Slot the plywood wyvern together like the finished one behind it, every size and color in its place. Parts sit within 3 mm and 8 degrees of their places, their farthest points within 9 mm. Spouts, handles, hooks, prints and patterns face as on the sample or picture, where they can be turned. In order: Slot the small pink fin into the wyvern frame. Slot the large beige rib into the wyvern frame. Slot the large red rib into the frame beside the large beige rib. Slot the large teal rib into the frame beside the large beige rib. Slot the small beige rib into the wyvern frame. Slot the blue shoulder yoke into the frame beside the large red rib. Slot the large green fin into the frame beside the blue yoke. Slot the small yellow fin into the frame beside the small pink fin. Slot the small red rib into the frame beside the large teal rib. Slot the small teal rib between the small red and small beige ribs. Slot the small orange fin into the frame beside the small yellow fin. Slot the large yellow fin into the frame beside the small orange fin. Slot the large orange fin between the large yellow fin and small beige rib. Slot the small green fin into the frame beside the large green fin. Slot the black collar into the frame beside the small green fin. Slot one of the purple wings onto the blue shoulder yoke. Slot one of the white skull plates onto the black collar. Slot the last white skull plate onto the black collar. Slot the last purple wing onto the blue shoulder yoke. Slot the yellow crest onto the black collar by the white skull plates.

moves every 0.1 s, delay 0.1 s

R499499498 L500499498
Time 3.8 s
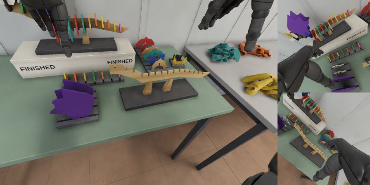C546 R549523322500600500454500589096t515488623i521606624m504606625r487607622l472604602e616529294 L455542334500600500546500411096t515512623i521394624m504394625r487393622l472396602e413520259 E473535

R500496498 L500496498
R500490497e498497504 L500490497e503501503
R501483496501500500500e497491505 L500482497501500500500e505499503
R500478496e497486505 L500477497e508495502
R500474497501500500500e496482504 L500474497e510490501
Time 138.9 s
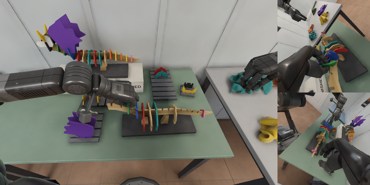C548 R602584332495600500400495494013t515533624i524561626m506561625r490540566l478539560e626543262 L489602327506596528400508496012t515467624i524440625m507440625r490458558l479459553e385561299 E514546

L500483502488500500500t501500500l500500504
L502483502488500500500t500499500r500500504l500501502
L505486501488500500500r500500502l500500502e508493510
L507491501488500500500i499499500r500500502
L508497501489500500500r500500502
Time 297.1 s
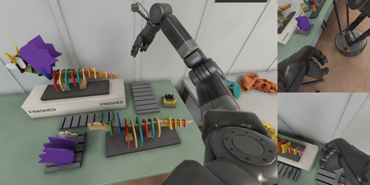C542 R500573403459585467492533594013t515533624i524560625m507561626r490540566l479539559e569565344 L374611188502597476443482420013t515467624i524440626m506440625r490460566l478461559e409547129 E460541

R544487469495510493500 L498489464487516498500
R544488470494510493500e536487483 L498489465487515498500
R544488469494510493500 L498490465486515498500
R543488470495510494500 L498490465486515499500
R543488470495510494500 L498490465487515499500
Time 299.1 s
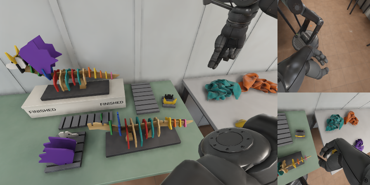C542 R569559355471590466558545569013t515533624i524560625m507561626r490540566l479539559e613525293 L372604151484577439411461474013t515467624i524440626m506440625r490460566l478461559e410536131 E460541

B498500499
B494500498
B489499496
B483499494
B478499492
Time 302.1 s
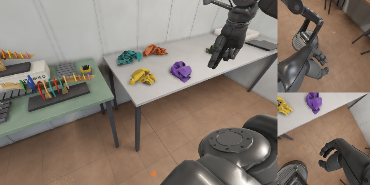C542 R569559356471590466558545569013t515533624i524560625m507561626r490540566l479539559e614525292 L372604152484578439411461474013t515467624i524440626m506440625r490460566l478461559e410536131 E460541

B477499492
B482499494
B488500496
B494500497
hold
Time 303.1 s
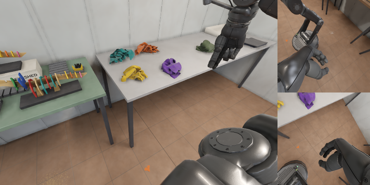C542 R569559355471590466558545569013t515533624i524560625m507561626r490540566l479539559e613525293 L372604151484577439411461474013t515467624i524440626m506440625r490460566l478461559e410536130 E460541

Lt522493499i502483502m500489503r500501503l501500501
Lt543474488i503451495m501462505r499496527l500500512
Lt548457472i503433482m499433495r495460553l494485536
Lt529445459i501438472m498426480r493407537l485447542
Lt499449459i499466479r493400505l481421517
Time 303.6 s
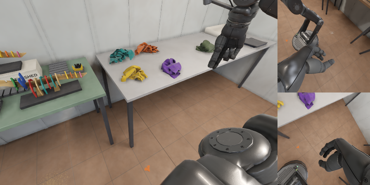C542 R569559356471590466558545569013t515533624i524560625m507561626r490540566l479539559e613525293 L372604151484577439411461474036t563438608i527384618m507390629r488445608l478457584e410536131 E460541

Lt490469474i499487489m498475483r496431480l485431492
Lt492488489i500493493m499490491r499475482
Lt494496498m500492492r500493493l500489490
Rt502501500i500503501 Ll500496496
Rt521507499i501515503m500511503r500499504l500500501
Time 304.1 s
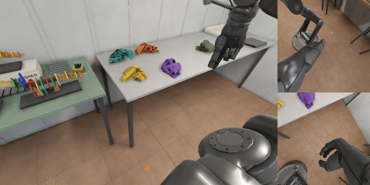C542 R569559356471590466558544569013t515533624i524560625m507561626r490540566l479539559e613525293 L372604151484577439411461474030t558397574i527357598m504348604r482356598l460379587e410536131 E460541

Rt543526488i503548496m500537505r499504527l500498509
Rt548544472i503567482m499567495r494540553l494516537 Lt501500500
Rt529555459i501564472m498574480r492593537l483556542
Rt499551458i499537477m498551477r492600505l480581518
Rt493530474i499516486m498525483r498569479l485569492
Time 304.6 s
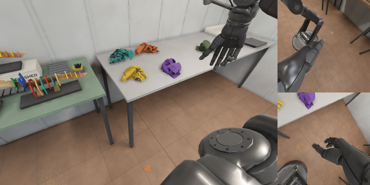C542 R569559356471590466558545569038t570581593i527633607m505634619r483599622l469568604e613525293 L372604151484578439411461474030t557397575i527357597m505346602r482356597l460377585e410536131 E460541

Ri500505494m499509491l496536481 Lt498499500
Rt494504497i501504496m500508492r501507493l500511490
R499500501t495502499l500504496 L499500501
R499503501t496502500i500501499e500502499 L499503501t500500499e500500501
R499507502m500501499e499506499 L499507501t501500500e500502502
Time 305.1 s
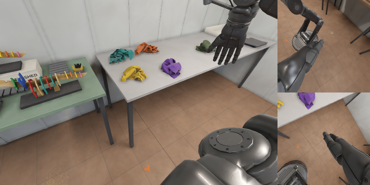C542 R569559356471590466558545569030t556603574i527644597m505653602r483645597l460623585e613525293 L372604151484578439411461474030t556396575i527357597m505346602r482356597l460377585e410536131 E460541

R499512502e498510498 L499511501t501500500e500505503
R499515501e498513498 L500514501t500500501e501508503
R499519501t501500500e498516497 L500518501t499500500e500511504
R499522501e498518497 L499522501t501500500e499513505
R499526501e498520497 L499526501t499500500e498514506
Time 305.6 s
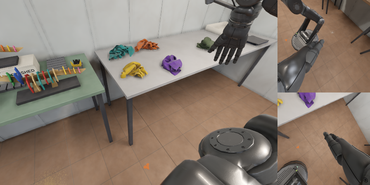C543 R571559354471590466558545568030t557604574i527643597m505653602r483645597l460623585e614524290 L374604149484577439411461474030t555396575i527357597m505346602r482356597l460377585e411533131 E460541

R499523502t497501500e497519497 L499523501e499514505
R499521502499500499500t496501500e497518498 L500521501499500499500t499500500e500514505
R499520501t497501500e496519498 L500520501e500514505
R499521501t501500500e496520497 L499521501e501515505
R499521501e496521496 L499520501e502515505
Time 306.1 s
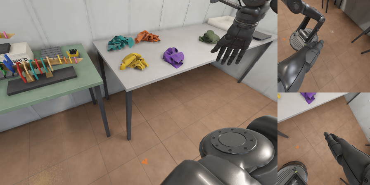C545 R574559350472590465558545568029t554605574i527643597m505653602r483645597l460623585e616522285 L377604145485577438411462475030t555396574i527357597m505346602r482356597l460377585e414528130 E460541

R499522501e496521497 L499521501e502515505
R499522501e496521497 L499522501e501514506
R499521502e495520497 L499521501e501514506
R499522502e495520497 L500521501e501514507
R499521501e495520497 L500520501e502514507
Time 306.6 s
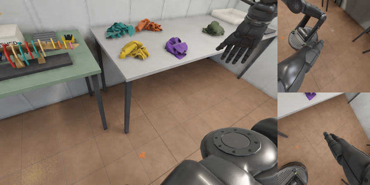C547 R579558344472589465558545568030t556604574i527643597m505653602r483645597l460623585e618519278 L381602140484577438411462475030t555396574i527357597m505346602r482356597l460377585e418523128 E460541

R500520501e494520497 L499520501e502514507
R500521501e494521497 L499521500e501515508
R499520501e494521497 L500520500e501515508
R499520501e493521498 L500520501e502515508
R500519501e493521497 L499519501e502514509
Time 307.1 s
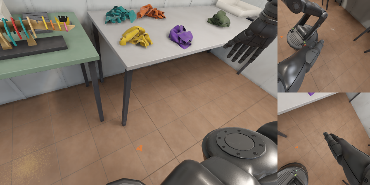C550 R585555337472589466559545568030t556604574i527643597m505653602r483645597l460623585e621516269 L386599134484577438411462476030t555396574i527357597m505346602r482356597l460377585e424516126 E460541

R499521501499500500500e492522498 L499521501e501515510
R499522501e492523497 L500522501e501516510
R499521501e492522497 L500520501e502516510
R500520501e492522497 L500519500e502516510
R500520500e491523497 L499519500e502516510
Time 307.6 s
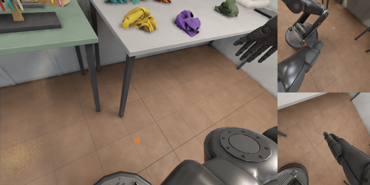C553 R592550329471589465560545567030t556604574i527643597m505653602r483645597l460623585e623512258 L391595128483577438411462477030t555396574i527357597m505346602r482356597l460377585e430509124 E460541

R499520500e491523497 L500520501e502517511
R499519501e490523498 L500519501e503516511
R500519501e490524498 L500519500e503517512
R501520500e490525497 L500519500e504518512
R500519500e489525497 L500519500e504519512
